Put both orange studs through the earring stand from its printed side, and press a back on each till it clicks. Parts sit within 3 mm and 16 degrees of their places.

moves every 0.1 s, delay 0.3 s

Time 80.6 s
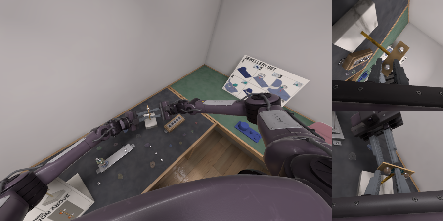C553 R475657363411545510480443580027e580579310 L470657362572531562487418555022e399600253 E485552

R517499502499502500500 L485497494500500502500
R519497501496505500500 L488494494501502507500
R519496500493507500528 L495489495501503511509e488484505
R520496499491510500500 L501485497501504514500
R519496499490512501500 L504484497501505516500
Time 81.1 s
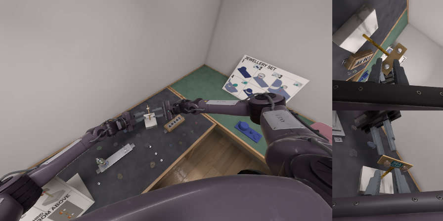C553 R482657364412545512483445582027e585578308 L464656360571534561492417555022e395597251 E485552

R518495498489512501500 L506484497501505517500
R518495497488512501500 L506483497501504517500
R518495498489513501500 L505483498501504517500
R518496498489513500500 L504483497501505517500
R518496498489512500500 L505483497501505517500
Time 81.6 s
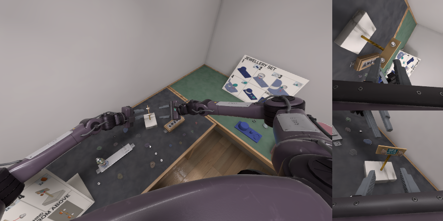C553 R493655364415547522503463593055e595576302 L466647360563553557521418553031e389587255 E485552

R518495498489512501500 L504482498502505517500
R518495497489512501500 L504484497501505518500
R518496497489512500500 L505486497501505518500
R517497497489512500500 L504490498501504517500
R515496498490511500500 L504495498501504517500
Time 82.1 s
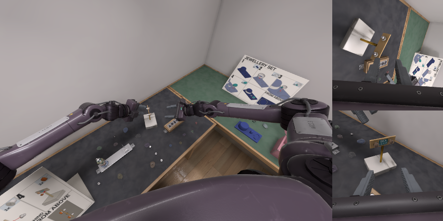C553 R503653363421552531527484595055e603573296 L468638359547570554552429547031e389578263 E485552

R511497498493508500500 L503499498501505517500
R506498499496505500500 L503503497501505517500
R503499498 L503504497501504517500
L503503498502504517500
R499499499 L503502498502505517500e521490519
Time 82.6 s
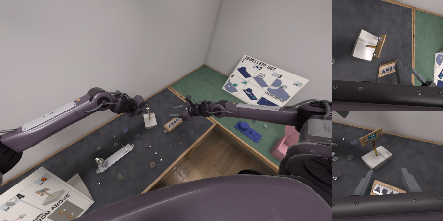C553 R510652363426557536543499590055e607570292 L470636358529580552575447540031e395571272 E485552

L502503497501505518500
L502503498501504518500
L503503498501504517500
L503502498501504516500
L502501498501504514500
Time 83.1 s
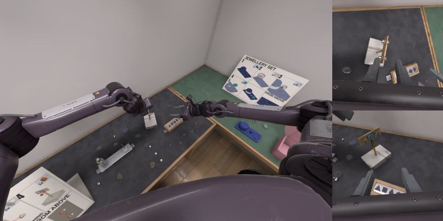C553 R511651363427558536543499590055e608570292 L472639358503584553593478531031e406567282 E485552

L502501497501503511500
L501500498501502507500
L500499499501501504500
hold
L499499498
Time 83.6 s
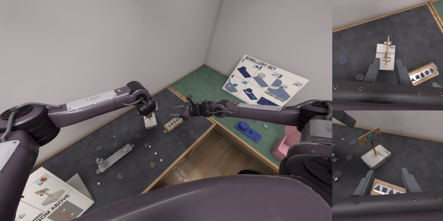C553 R510651363426558536543499590055e607570292 L473640357487582556597499524031e416565287 E485552

hold
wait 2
L499503501
L498507504500500499500
L497513507
L496516510
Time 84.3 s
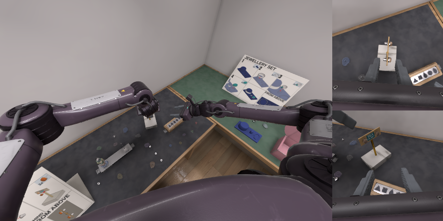C553 R510651363426558536543499590055e607570292 L473640358486582556597501524031e417565287 E485552

L497518511
L497518511500499499500
L497515509
L497513507
L497511506
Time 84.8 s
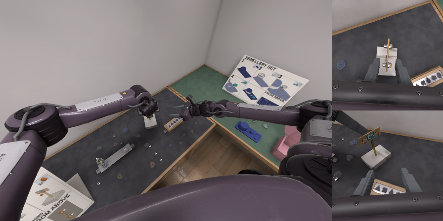C553 R510651363427558536543499590055e607570292 L472649363486582555597500524031e420568287 E485552

L497508505
L498506503
L498504502
hold
hold
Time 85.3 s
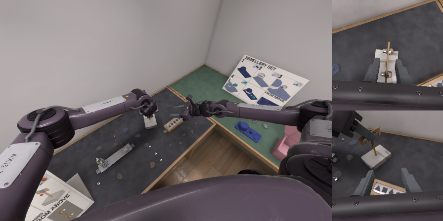C553 R510651363426558536543499590055e607570292 L471656368486582555597500525031e422570288 E485552

L500499498500500500469
hold
hold
hold
hold
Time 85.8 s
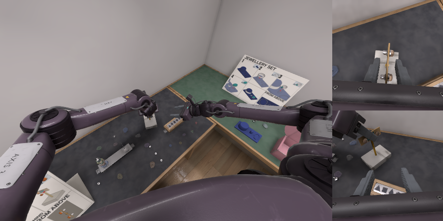C553 R510651363426558536543499590055e607570292 L471656369486582555597500525031e422571288 E485552

hold
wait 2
L499495498
L499491498
L498483499501501500500
L495478497501502500500
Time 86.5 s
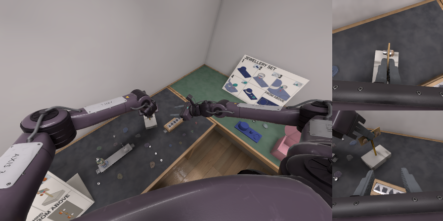C553 R510651363426558536543499590055e607570292 L471656368486582555597500525003e422571288 E485552

L486477492501505500500
L477481489501508500500
R499499498500500500500 L468486488501511500500
R499499498 L463489486501513500500e459483480
L460490484500514501500
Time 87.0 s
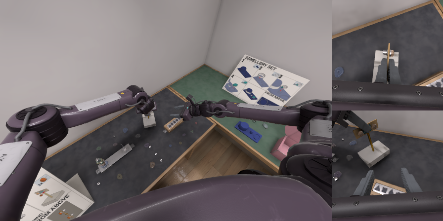C553 R510651362426557536543499590055e607570292 L467648366490582556598499519003e412565285 E485552

L461489484500514501500
L462490484501514500500
L462490484501515500500
L460490484500514501500
L461489484501514500500
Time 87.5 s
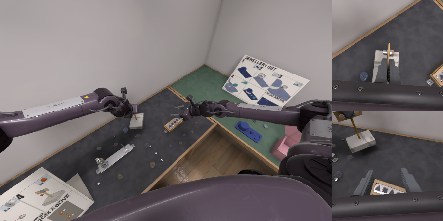C553 R511651362426558536543500590055e608570292 L447644359504582556600499493003e389557270 E485552

L461490484501514500500
L461490483501514501500
L462489484501514501500e487489474
L462491482500514500500
L462493480500512500500
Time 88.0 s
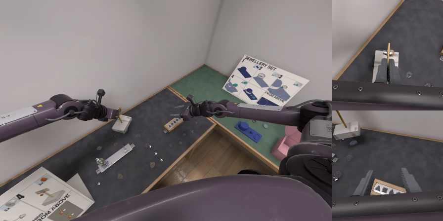C553 R511651363426558536543500590055e608570292 L425639351520582553594499465003e376552251 E485552

L462497476501510500500
L463501471501508500500
L463503466501506501500
L464506463500505501500
L465507463500505500500
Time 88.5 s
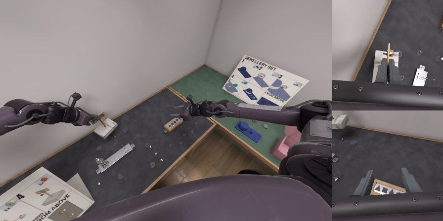C553 R511651363426558536543500590055e608570292 L404637341532582547583499444003e370550236 E485552

L465507463500504500500
L465508463500504500500
L465507462500504500500
L465507462500504500500
L465507463500505500500
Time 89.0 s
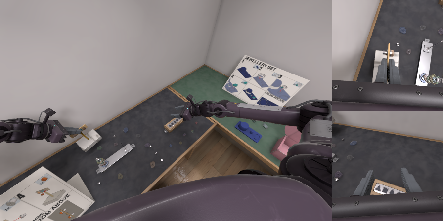C553 R511651363426558536543499590055e608570292 L381643319537582544576500436003e368551221 E485552

L467508465500504500500
L473509471500503501500
L481511478500503501500
L490512488
L497513494
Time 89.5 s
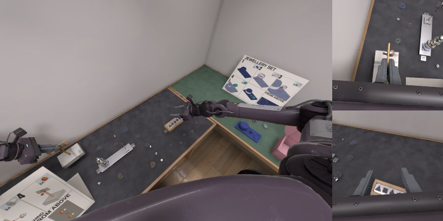C553 R511651363427558536543499590055e609570293 L362649301540582540571500430003e369552213 E485552

L500510497
L501506498
L502502499
L501499499
hold
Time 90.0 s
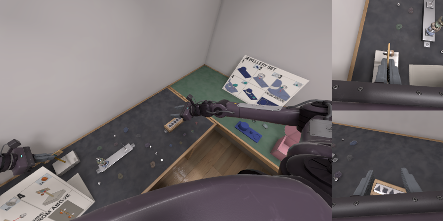C553 R511651363427558536543499590055e609570292 L359656297541582540570500429003e369554216 E485552

hold
hold
L501497499
hold
hold
hold
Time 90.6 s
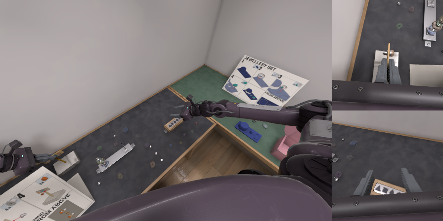C553 R511651363427558536543499590055e608570293 L359656298541582540570500429003e368554216 E485552

hold
hold
hold
hold
L502498499500500500528
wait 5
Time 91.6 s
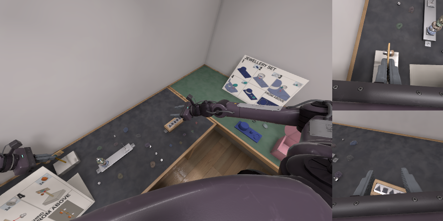C553 R511651363427558536543499590055e608570293 L359656298541582540570500429013e368554216 E485552

L500499498
L499497496
L497492494
L494483491
L491475487
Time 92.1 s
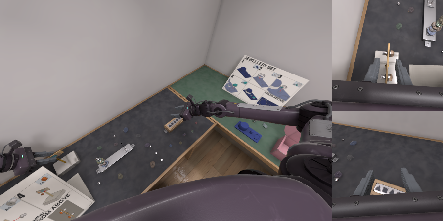C553 R511651363426558536543499590055e608570293 L359656297541582540570500429031e368553216 E485552

L487469483
L485465482500500500524
L485463482
L486466484
L489475488
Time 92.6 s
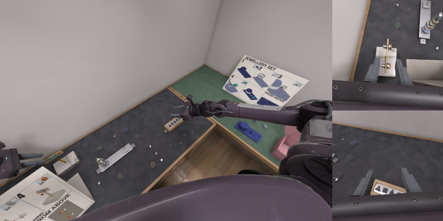C553 R511651363426558536543499590055e608570293 L352642290540582540570500429031e369552207 E485552

L493484492
L498492496
hold
hold
hold
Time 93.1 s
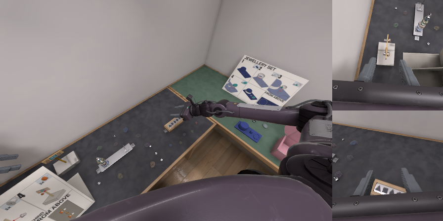C553 R511651363426558536543499590055e608570293 L346630285541582540570500429055e370551204 E485552

L501498499
hold
hold
hold
hold
L502499499
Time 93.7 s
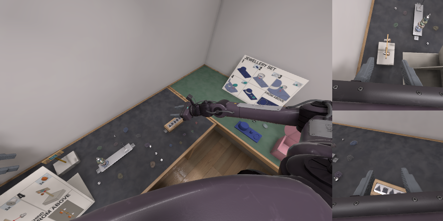C553 R511651363426558536543499590055e608570293 L346630285541582540570500429055e370551204 E485552

L503499499
hold
hold
hold
hold
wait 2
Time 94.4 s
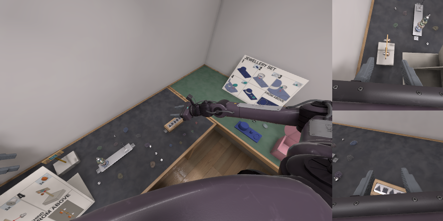C553 R511651363426558536543499590055e608570293 L347630285541582540570500429055e370551204 E485552

hold
hold
hold
hold
hold
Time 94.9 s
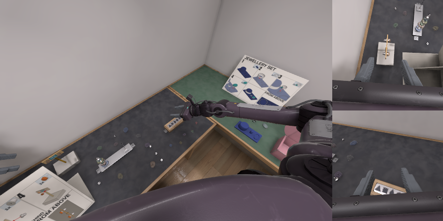C553 R511651363426558536543499590055e608570293 L347630285541582540570500429055e370551204 E485552

done
